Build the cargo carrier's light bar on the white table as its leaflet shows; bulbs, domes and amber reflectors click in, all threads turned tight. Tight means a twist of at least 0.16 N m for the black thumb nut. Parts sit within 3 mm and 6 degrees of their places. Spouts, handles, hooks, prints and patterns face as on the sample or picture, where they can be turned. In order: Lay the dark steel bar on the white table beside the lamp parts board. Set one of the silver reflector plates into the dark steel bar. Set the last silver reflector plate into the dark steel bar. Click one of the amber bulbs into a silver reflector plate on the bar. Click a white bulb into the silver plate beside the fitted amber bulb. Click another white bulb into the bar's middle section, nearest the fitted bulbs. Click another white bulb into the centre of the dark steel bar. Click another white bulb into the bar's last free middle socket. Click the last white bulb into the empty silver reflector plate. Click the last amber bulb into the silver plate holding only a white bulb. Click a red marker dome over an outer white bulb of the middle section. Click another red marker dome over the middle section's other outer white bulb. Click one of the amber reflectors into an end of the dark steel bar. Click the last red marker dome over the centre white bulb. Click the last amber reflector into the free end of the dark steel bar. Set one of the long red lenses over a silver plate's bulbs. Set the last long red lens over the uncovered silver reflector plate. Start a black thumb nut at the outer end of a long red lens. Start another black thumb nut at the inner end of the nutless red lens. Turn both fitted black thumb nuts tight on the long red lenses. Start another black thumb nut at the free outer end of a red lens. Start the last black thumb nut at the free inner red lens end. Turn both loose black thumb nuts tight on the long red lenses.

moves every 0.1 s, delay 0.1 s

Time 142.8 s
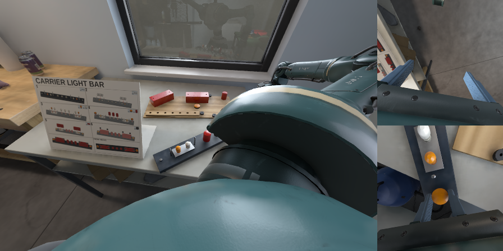C546 R590608379481598492452498587034e598527313 L374551255501600500438500422110e388506182 E448546

R500509500
R500508500
R500505500
hold
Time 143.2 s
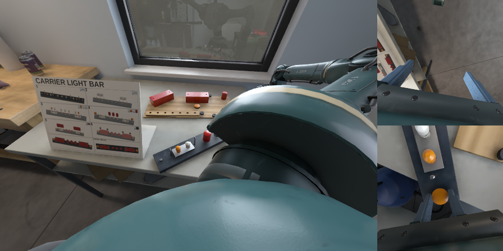C546 R590611379481598492452498588034e598528314 L374551255501600500438500422110e388506182 E448546

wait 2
R500505500
R500511500
R499515499
R499518500
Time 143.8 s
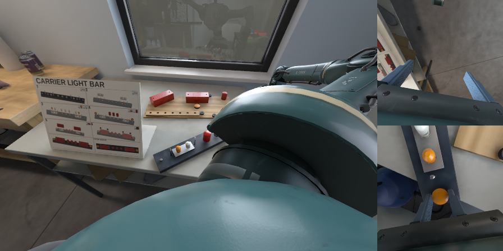C546 R590612380481598492452498588034e598528316 L374551255501600500438500422110e389506183 E448546

R499518500499499500500
R499517500
R499511500
R500504500
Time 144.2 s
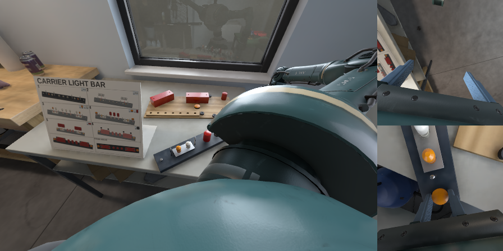C546 R590612380480598492452497588034e598528316 L374551255501600500438501422110e389506183 E448546

R500501500
R500499500
hold
hold
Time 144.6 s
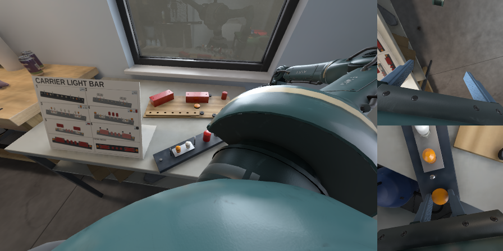C546 R590611379481598492451498587034e597528314 L374550255501600500438500422110e388506182 E448546

hold
R500499500499500500512
hold
R500499500
hold
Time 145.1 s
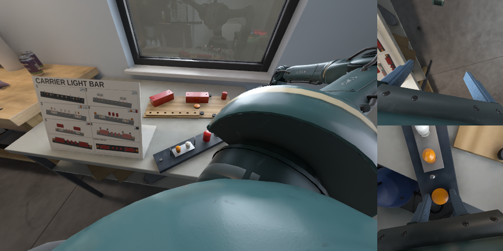C546 R590611379480598491451498587046e597528315 L374551255501600500438500422110e388506182 E448546

R500499500500500499500
R500493500
R499485502
R494478508
